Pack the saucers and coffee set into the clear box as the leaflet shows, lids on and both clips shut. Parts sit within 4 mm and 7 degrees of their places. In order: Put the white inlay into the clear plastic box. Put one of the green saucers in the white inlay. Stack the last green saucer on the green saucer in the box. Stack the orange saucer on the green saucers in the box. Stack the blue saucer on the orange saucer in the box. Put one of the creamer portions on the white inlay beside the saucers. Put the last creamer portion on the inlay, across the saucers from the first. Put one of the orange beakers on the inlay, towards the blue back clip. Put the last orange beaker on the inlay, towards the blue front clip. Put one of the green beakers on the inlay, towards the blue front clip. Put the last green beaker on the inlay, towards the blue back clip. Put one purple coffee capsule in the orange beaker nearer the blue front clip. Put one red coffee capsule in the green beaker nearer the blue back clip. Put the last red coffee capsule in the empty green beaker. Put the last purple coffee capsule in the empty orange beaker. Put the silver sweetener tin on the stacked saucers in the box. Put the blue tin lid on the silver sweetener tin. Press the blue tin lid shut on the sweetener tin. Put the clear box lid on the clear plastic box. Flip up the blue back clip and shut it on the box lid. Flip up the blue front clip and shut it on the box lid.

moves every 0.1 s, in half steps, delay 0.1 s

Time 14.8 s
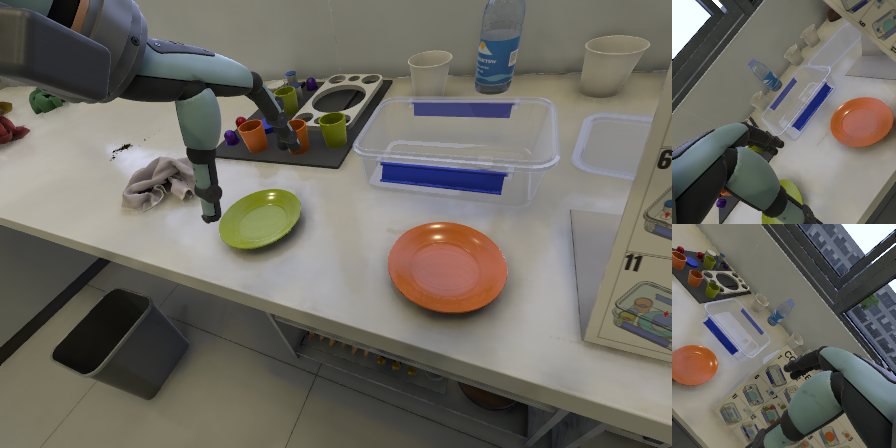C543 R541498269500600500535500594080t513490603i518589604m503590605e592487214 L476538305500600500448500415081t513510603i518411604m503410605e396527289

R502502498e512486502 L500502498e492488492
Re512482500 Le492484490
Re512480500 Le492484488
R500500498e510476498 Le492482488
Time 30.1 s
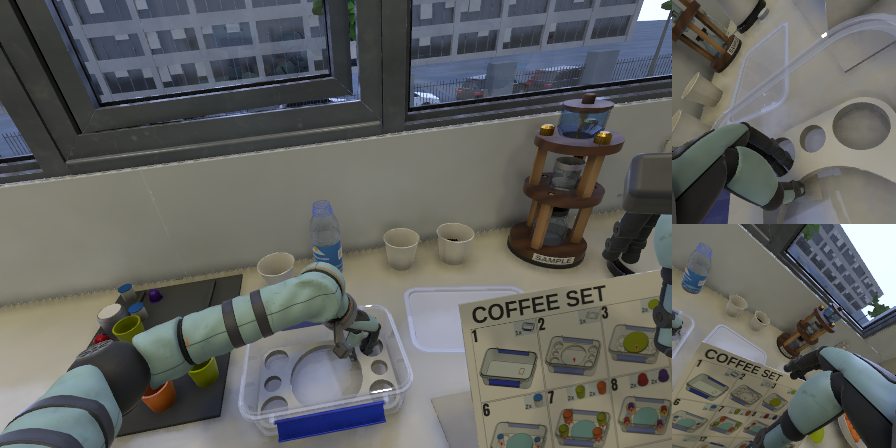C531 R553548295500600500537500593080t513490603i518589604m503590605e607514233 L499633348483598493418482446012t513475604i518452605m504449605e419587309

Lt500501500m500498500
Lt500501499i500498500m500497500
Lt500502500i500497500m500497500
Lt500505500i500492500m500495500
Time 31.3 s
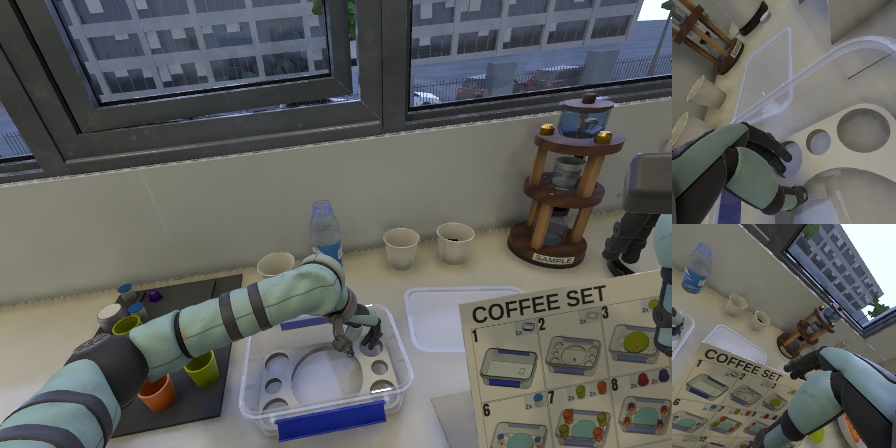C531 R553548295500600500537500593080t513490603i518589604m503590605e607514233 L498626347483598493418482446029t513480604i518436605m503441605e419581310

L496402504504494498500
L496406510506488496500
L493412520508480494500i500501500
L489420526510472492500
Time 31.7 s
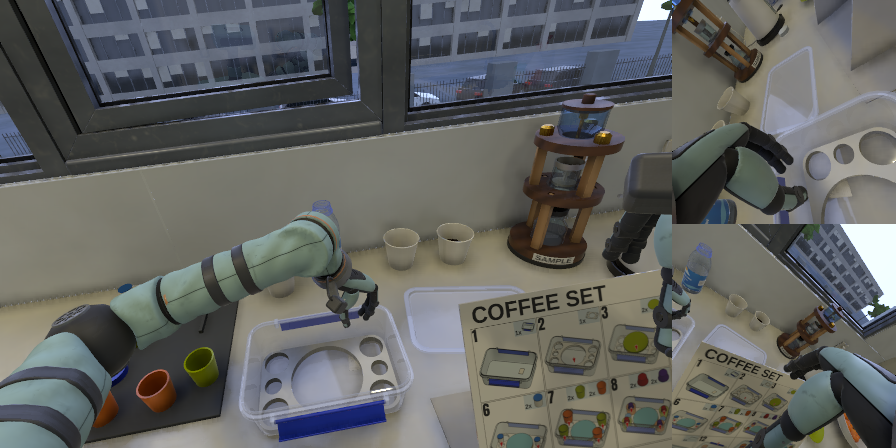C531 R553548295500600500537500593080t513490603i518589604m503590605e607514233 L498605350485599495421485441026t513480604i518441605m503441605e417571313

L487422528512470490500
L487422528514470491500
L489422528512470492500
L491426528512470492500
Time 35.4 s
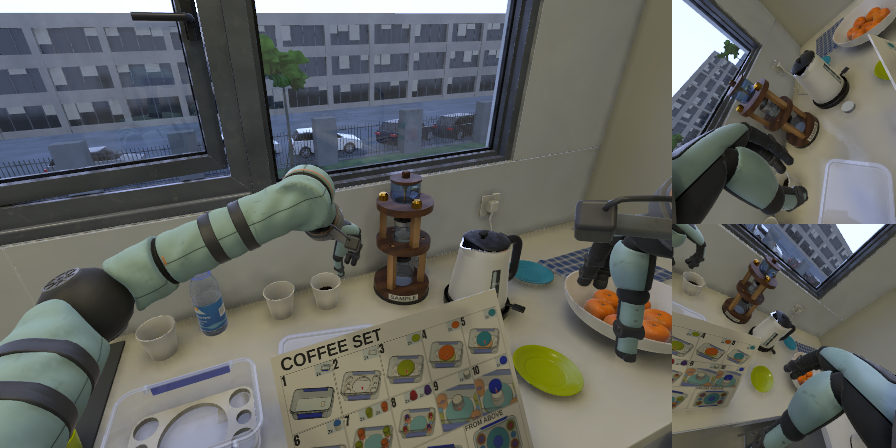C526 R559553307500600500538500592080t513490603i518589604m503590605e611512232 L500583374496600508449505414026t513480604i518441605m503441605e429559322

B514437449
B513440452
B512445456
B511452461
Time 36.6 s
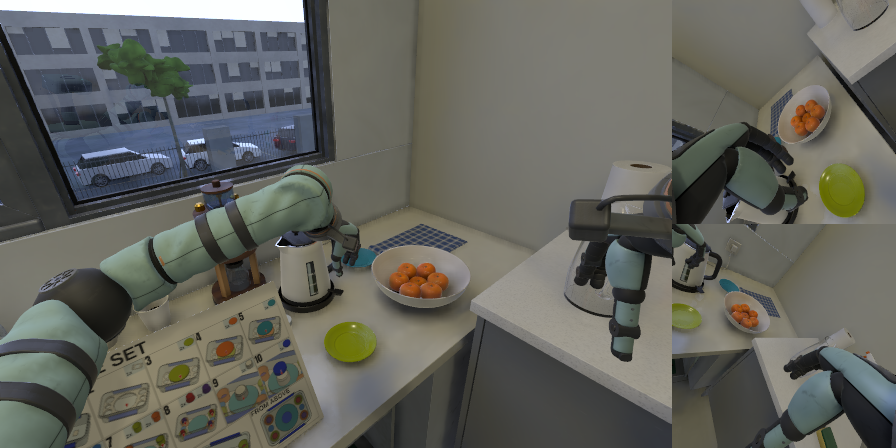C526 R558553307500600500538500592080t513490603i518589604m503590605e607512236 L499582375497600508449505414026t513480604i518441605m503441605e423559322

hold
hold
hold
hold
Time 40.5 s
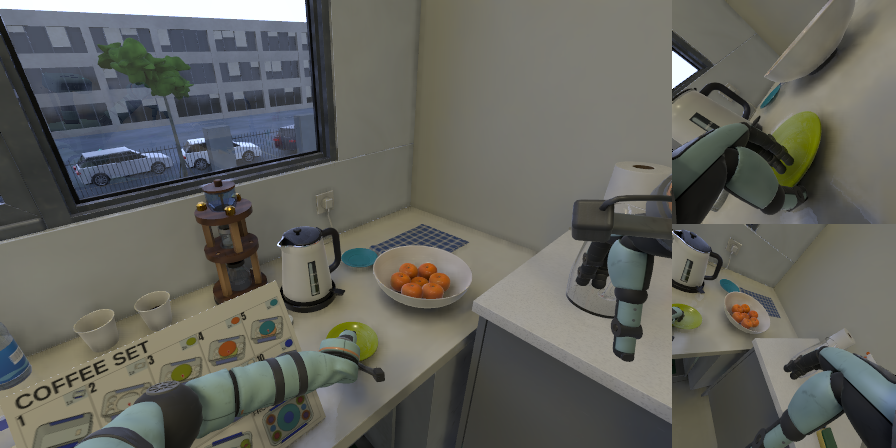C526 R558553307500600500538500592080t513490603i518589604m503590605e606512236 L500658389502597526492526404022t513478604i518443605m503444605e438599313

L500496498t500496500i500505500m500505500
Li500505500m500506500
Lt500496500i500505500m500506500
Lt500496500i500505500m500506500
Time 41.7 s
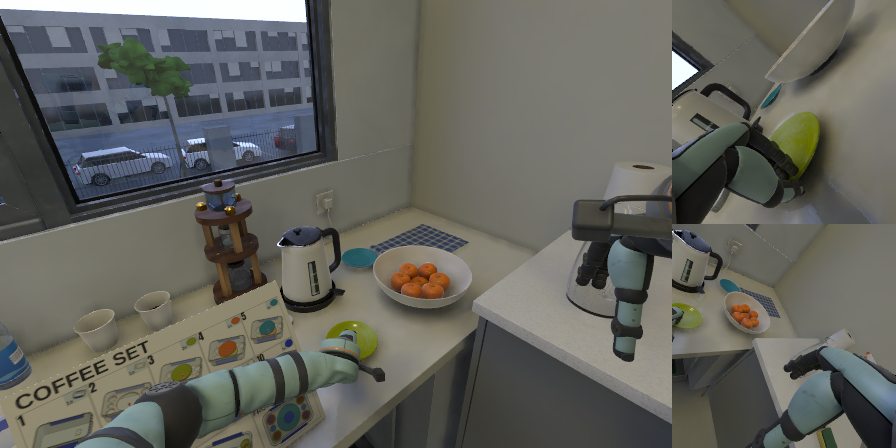C526 R558553307500600500538500592080t513490603i518589604m503590605e606512236 L500658389502597526492526404006t513473605i517456605m503453606e438599314

L500458506t501486496
L500444510t501487496i499506497m501506497e495472514
L501434512t501488496i499508497e495468516
L501424512t501489496i499509496m500505498e495466516
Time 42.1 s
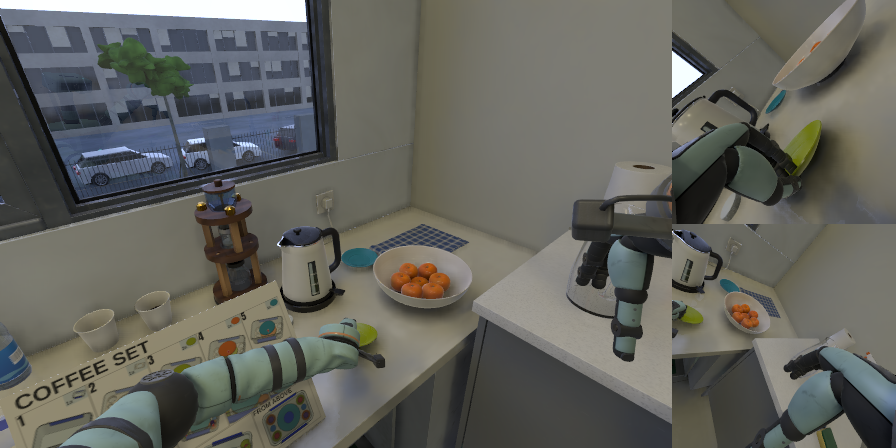C526 R558553307500600500538500592080t513490603i518589604m503590605e606512236 L500647391502597526492526404000t513468603i517456604m504456604e436594316

L503418512t501489496i499510496e495464516
L503406512t500491497i500508497e497460516
L504400510500502500500e499456516
L510396506500510500500
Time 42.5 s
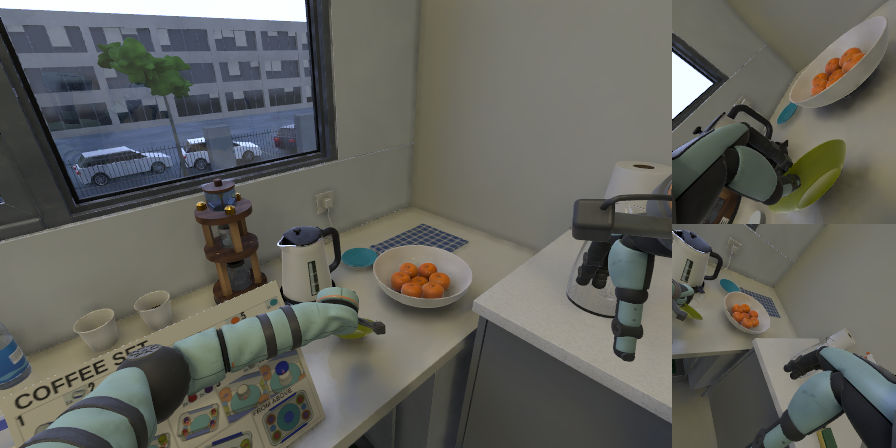C526 R558553307500600500538500592080t513490603i518589604m503590605e606512236 L501627394502597526491526404000t513467603i518457605m504456604e434585319

L514396501498516502500t501490497i499510496m500505498
L516396497496520502500t501488496i498511495m500506497
L516398495496520502500t501486494i498512494m500507496
L516398495496518502500
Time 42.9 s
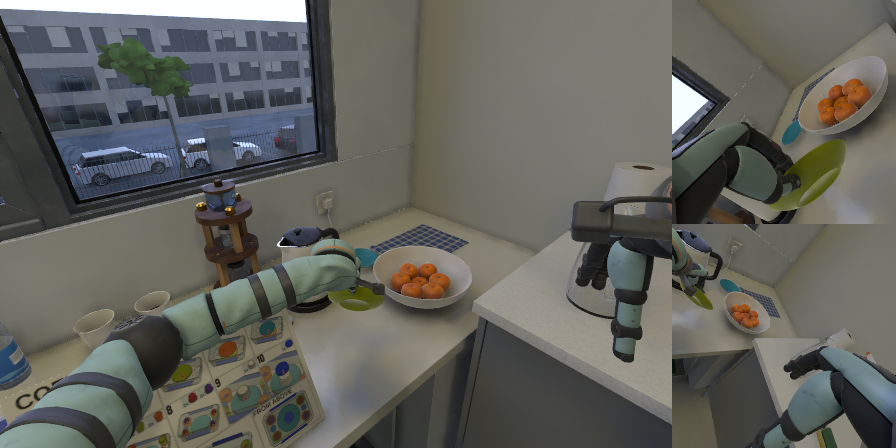C526 R558553307500600500538500592080t513490603i518589604m503590605e606512236 L504605395504597523478524405000t513466603i515457605m504457604e434575322

L516396497496518502500t502486494i502514494m500507497
L516396495496520502500e516444509
L516396495496520502500e518442507
L514398495496518502500
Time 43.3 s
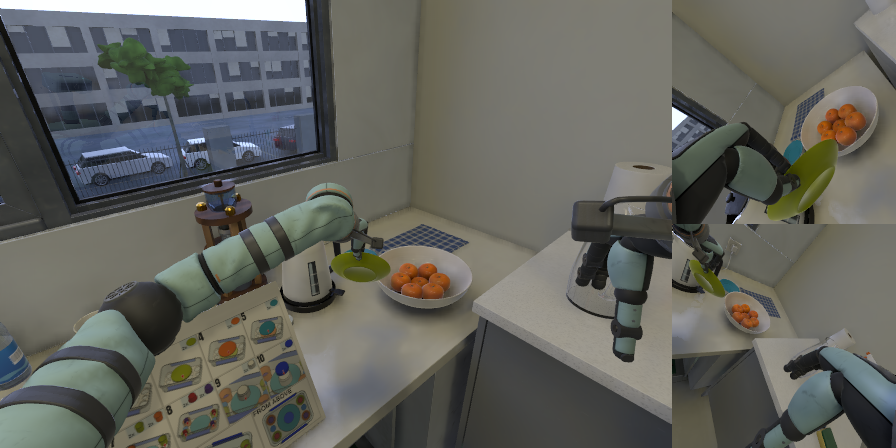C526 R558553307500600500538500592080t513490603i518589604m503590605e606512236 L508583394506598519463520409000t513467603i514457605m503458604e436563324

L514402495498518502500
L514418497498516500500
L510442496498510500500
L504468496
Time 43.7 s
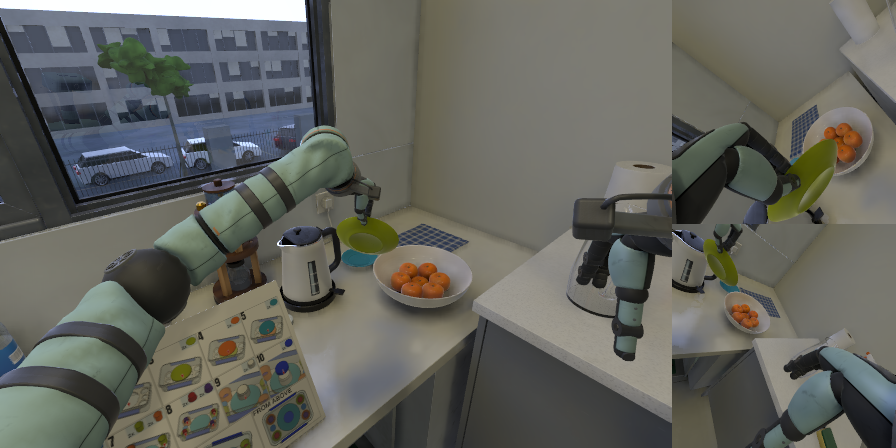C526 R558553307500600500538500592080t513490603i518589604m503590605e606512236 L511566394507598516453518413000t513467603i514457605m503458604e441554325

Lt501486494i502515493m501505497
hold
hold
Lt500485494i499512494
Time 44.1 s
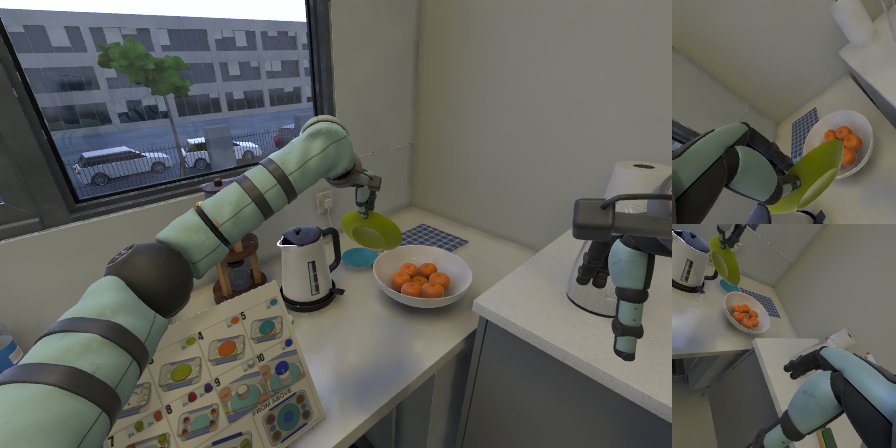C526 R558553307500600500538500592080t513490603i518589604m503590605e606512236 L511565394507598516453518414000t513467603i518458605m503458605e442553325

hold
L498498496i497509495
Lt501484494i495505497m501508495
Lt502484494i496506497
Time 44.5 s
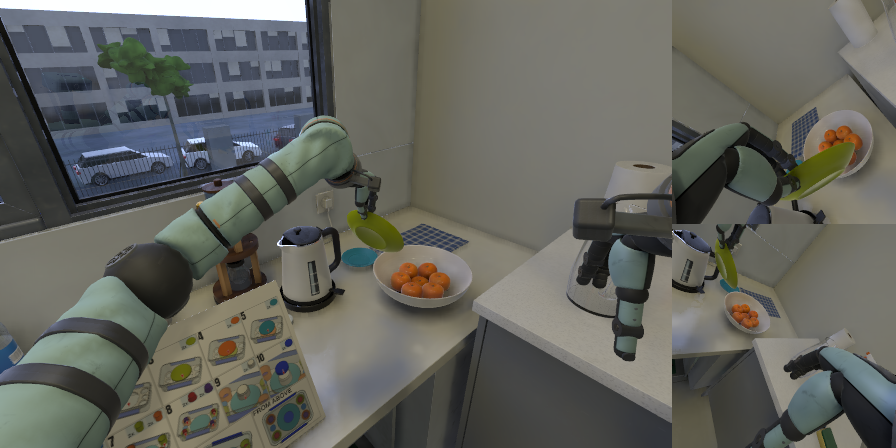C526 R558553307500600500538500592080t513490603i518589604m503590605e606512236 L511565394507598517453518413000t511467603i517458604m503457605e441553325

L500496498500502500500t503485494i499511494
hold
hold
Li501513494m501507496 B498503506
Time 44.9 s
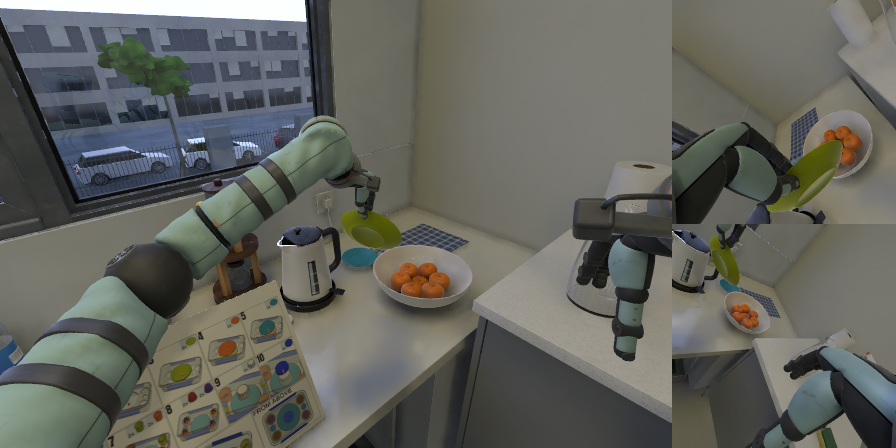C526 R558553307500600500538500592080t513490603i518589604m503590605e606512236 L511565394507598516452518414000t511467603i515457604m503458604e442553325

B494509516
L492496496 B490515527
Li497509496m500508496 B486520538
Lt502487496i496505498m500508496 B482525548
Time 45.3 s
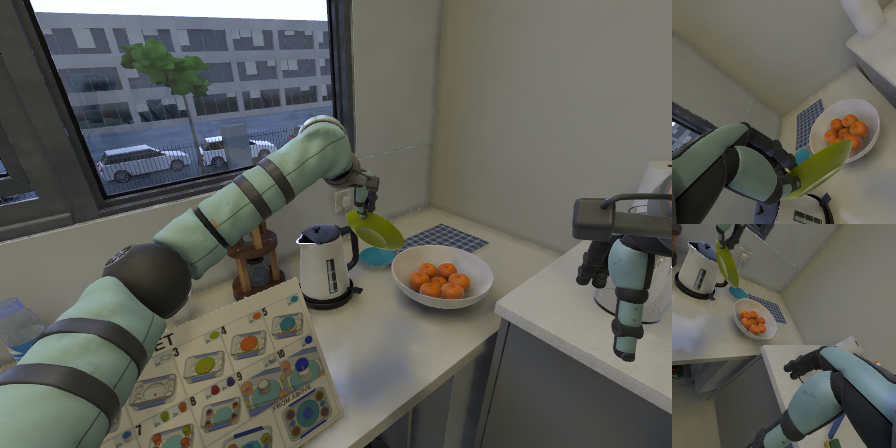C526 R558553307499600500538500592080t513490603i518589604m503590605e604512236 L510565394507598516452518414000t512468604i520459604m504457605e439553324

Lt502490497i497504498m500507496 B479530556
Li498507497m500506497 B476534564
B473536570
B471538574
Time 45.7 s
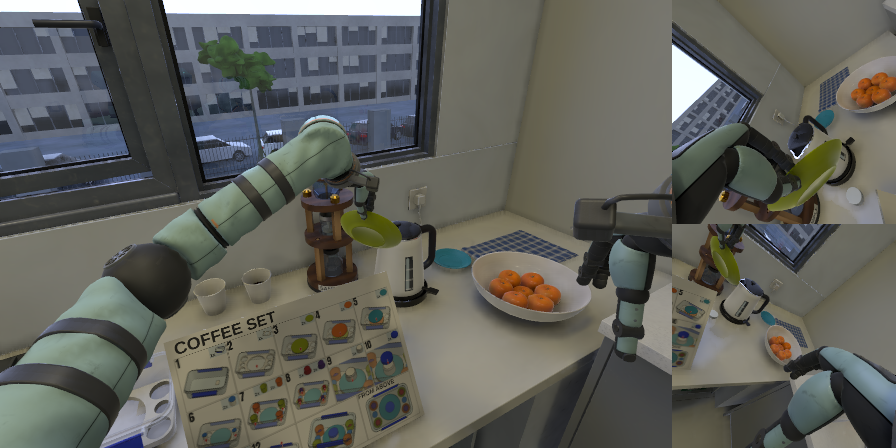C526 R558553307500600500538500592080t513490603i518589604m503590605e606512235 L510565394507598516452518414000t512468604i518457605m503458604e441553324

B471540576
B470540577
B470539576
B472538572
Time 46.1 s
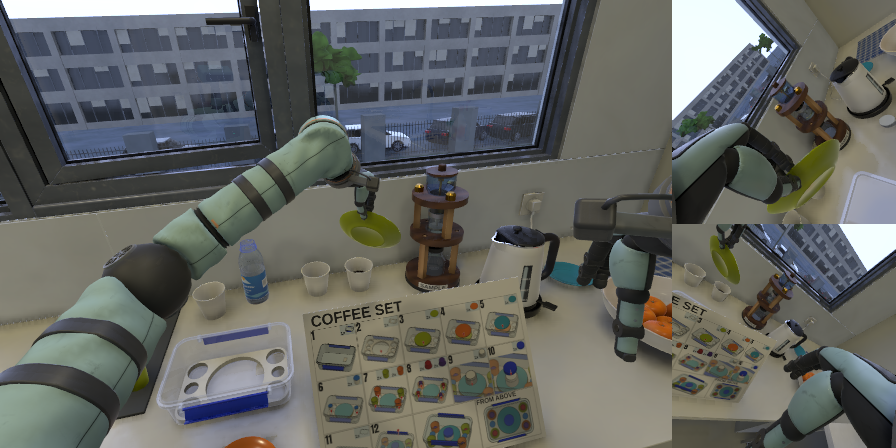C526 R558553307500600500538500592080t513490603i518589604m503590605e607512235 L511565394507598516452518414000t512468604i517457605m503458604e442553324

B474536568
B476533562
B479529555
B483524546
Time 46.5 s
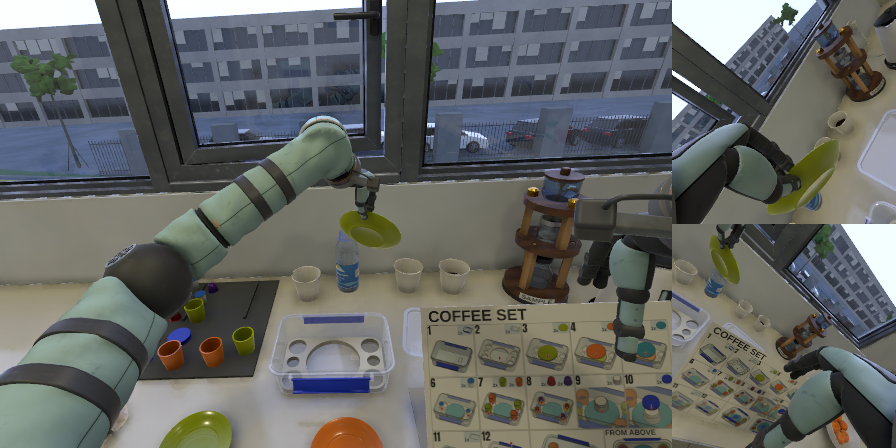C526 R559553307500600500538500592080t513490603i518589604m503590605e608512236 L511565394508598516452518414000t512468604i517457605m503458604e443553325

B487519536
B491513525
B495507514
hold
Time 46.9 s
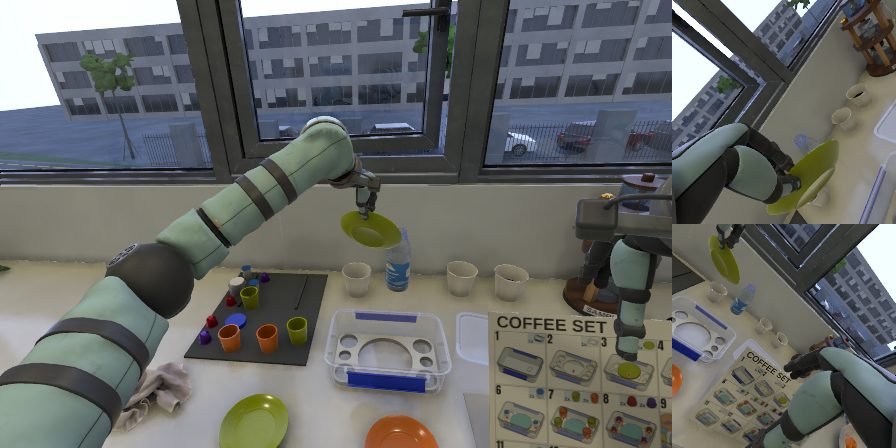C526 R559553307500600500538500592080t513490603i518589604m503590605e608512236 L512565394508598516452518414000t512468604i517457605m503458604e443553325

hold
hold
hold
hold
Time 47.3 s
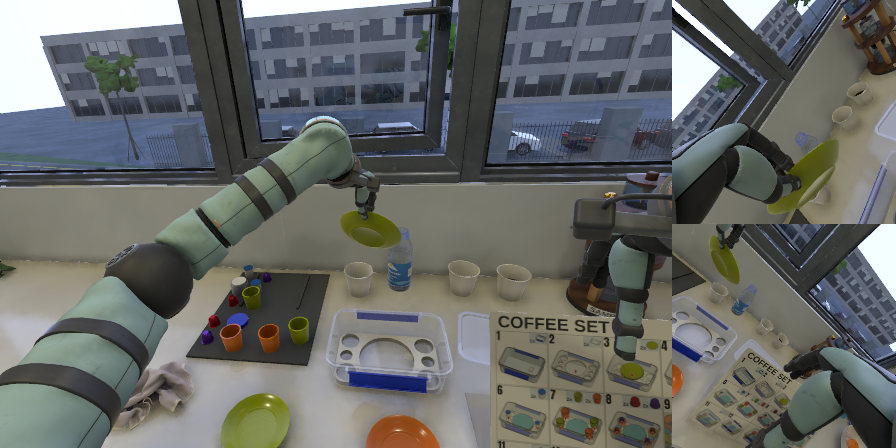C526 R558553307500600500538500592080t513490603i518589604m503590605e606512236 L511565394507598516452518414000t512468604i517457605m503458604e441553325

hold
hold
hold
hold
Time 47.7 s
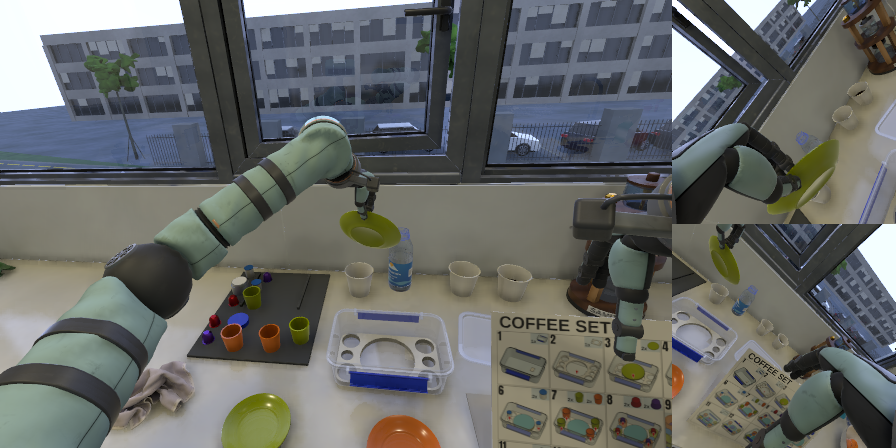C526 R558553307500600500538500592080t513490603i518589604m503590605e606512236 L511565394507598516452518414000t512468604i517457605m503458604e442553325

hold
L506520494500506500500
L516546493498514502500
L524566493496522502500
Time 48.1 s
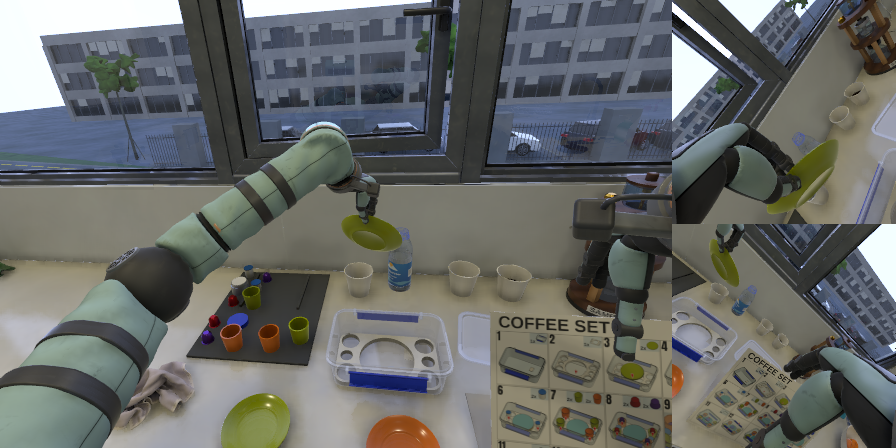C526 R558553307500600500538500592080t513490603i518589604m503590605e606512236 L513570394507599515448517416000t512468604i517457605m503458604e442556325

L530582491496526502500
L532590489496528502500
L532590489494528502500
L532588489494528502500
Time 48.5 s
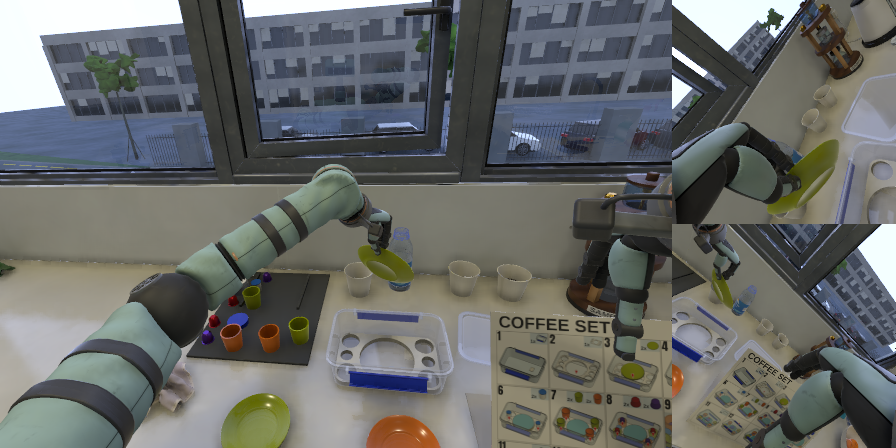C526 R558553307500600500538500592080t513490603i518589604m503590605e606512236 L519590392508599509431512428000t512468604i517457605m503458604e445566324

L530582489496526504500i499509496
L524568491498522502500t501491497
L518548493498516502500t502489496i500510496m501505497
L508522494t501490497i500509496
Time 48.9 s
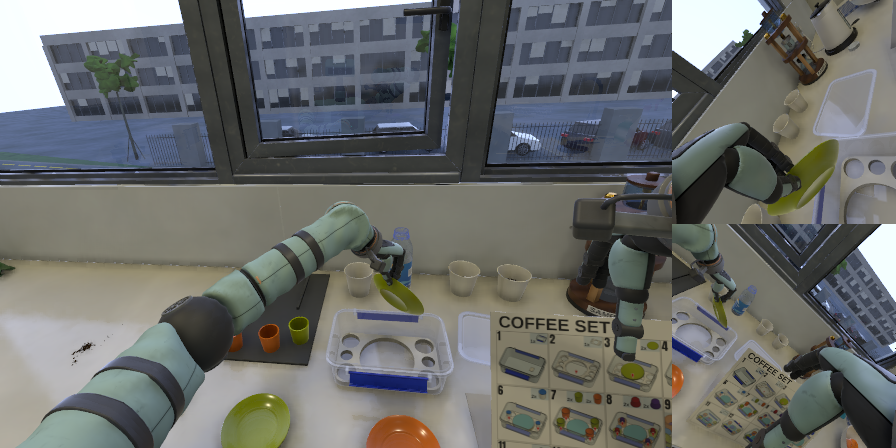C526 R558553307500600500538500592080t513490603i518589604m503590605e606512236 L525606391507600505420509441000t512468604i517457605m503458604e452573323

L500502496500502500500
L498496496i499508497
hold
hold
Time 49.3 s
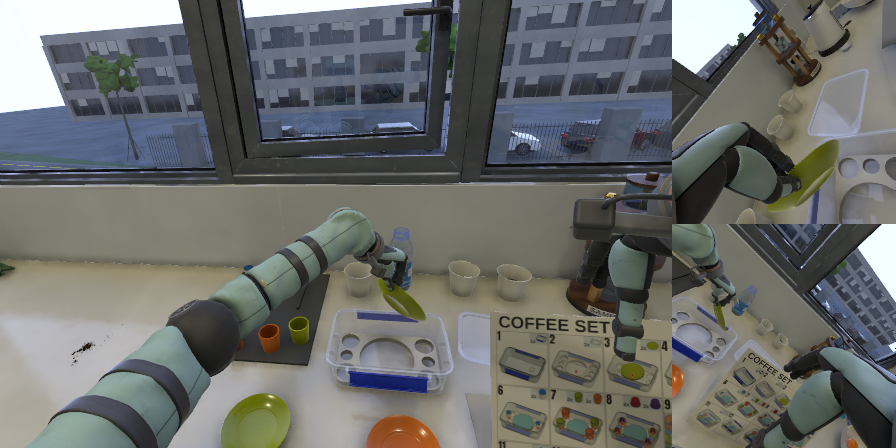C526 R558553307500600500538500592080t513490603i518589604m503590605e606512236 L525607391507600505419509441000t512468604i518458605m503458604e453574323

hold
L498522494t502492497i499505497m501504497
L498552490t502494498i499504498m501503498
L497572488500498498500t501495498i500503498
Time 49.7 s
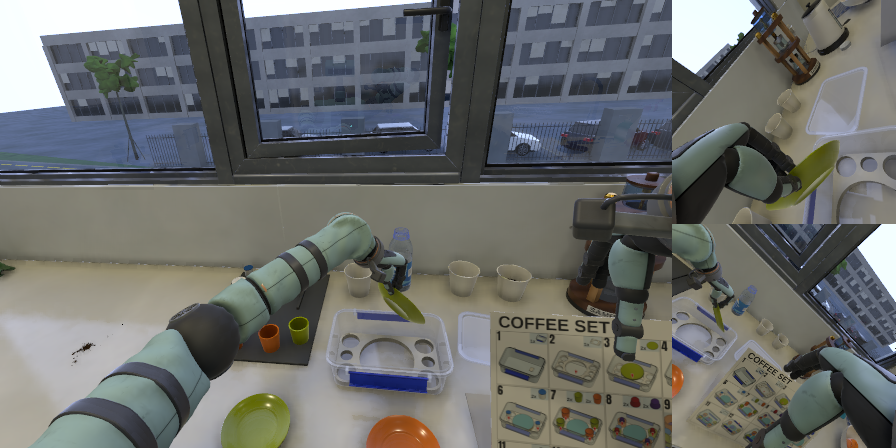C526 R558553307500600500538500592080t513490603i518589604m503590605e606512236 L525613390507600505419509441000t513468604i517457605m504458604e452577322

L497580486t501496499m500502499
L491570486t501497499
L485550485i499503499m500501499
L475536479
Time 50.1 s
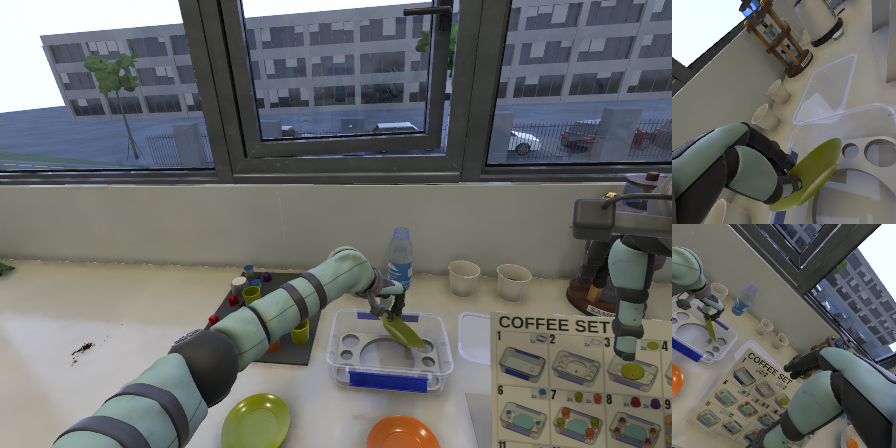C526 R558553307500600500538500592080t513490603i518589604m503590605e606512236 L524629387507600505420509441000t513469604i518457605m504458604e450585320

L465530474t500497499
L463530474e456518494
L467534475
L471538479i500502499m500501500
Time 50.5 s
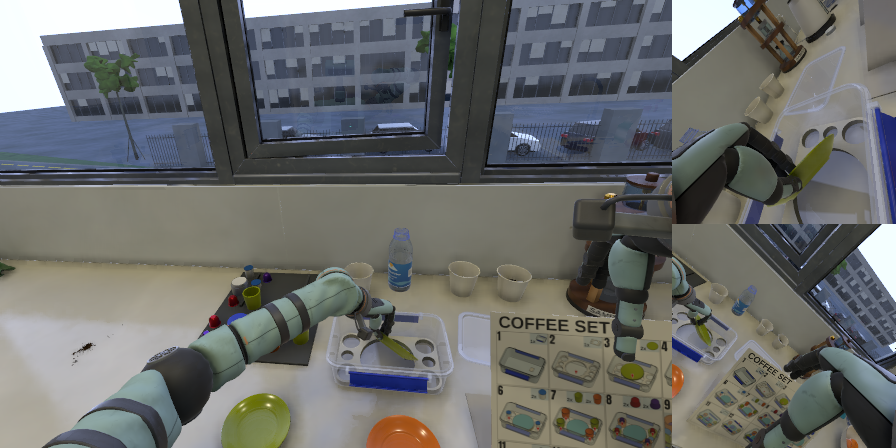C526 R558553307500600500538500592080t513490603i518589604m503590605e607512236 L517637382508600505420509441000t513470604i517457605m504458604e440590318

L475542481
L477544483
L479544483t501496499
L483544485
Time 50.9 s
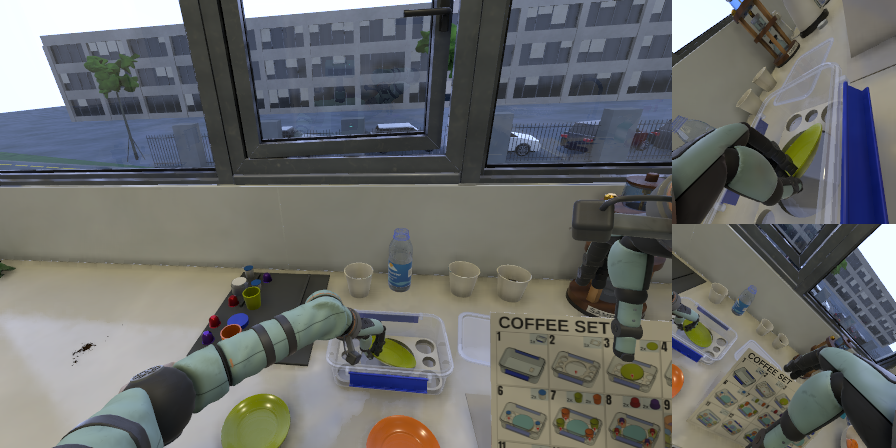C526 R558553307500600500538500592080t513490603i518589604m503590605e606512236 L512647379508600505420509441001t513471605i517457605m504458604e435596315

L487538489
L494522492
L498506496500500502500i500501500m500501500
hold
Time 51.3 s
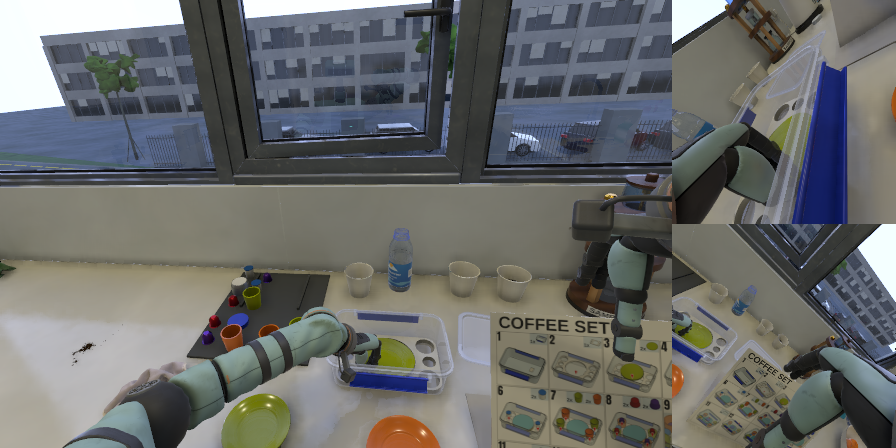C526 R558553307500600500538500592080t513490603i518589604m503590605e606512236 L511653377508600505420509441005t513475605i517458604m504457605e435599313

hold
Lt500493499i500501500
Lt500498500i500501500m500501500
Lt500501500i500499500m500499500
Lt500501500i500498500
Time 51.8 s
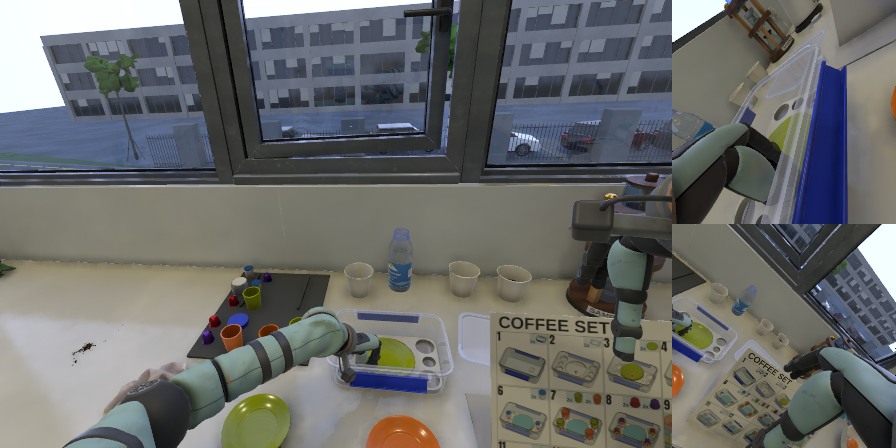C526 R558553307500600500538500592080t513490603i518589604m503590605e606512236 L511653377507600505420509441006t513476606i517458605m504456605e435598314

Lt500502500i500497500m500497500
L500496496t500502500i500497500m500497500
Lt500505499i500492500m500492500
Lt500508499i500487500m500487500
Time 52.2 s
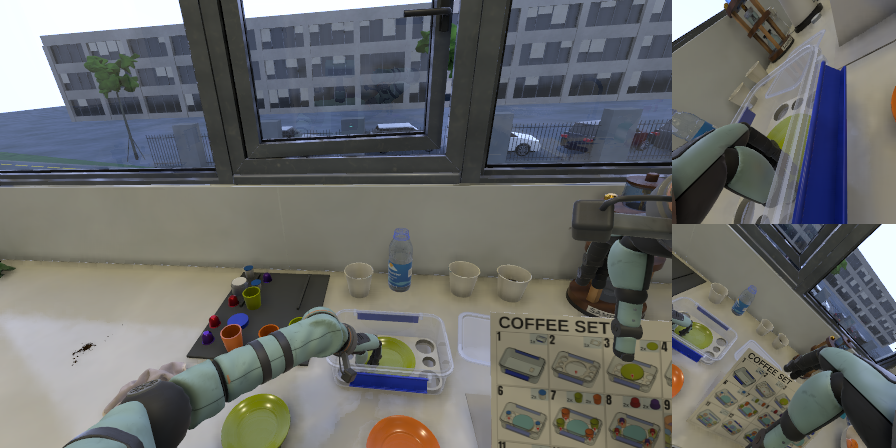C526 R558553307500600500538500592080t513490603i518589604m503590605e606512236 L511653377507600505420509441013t513478606i517453605m504452605e435598313

Lt500504499i500488501
Lt500501499i500492500
Li500496500m500497500
hold
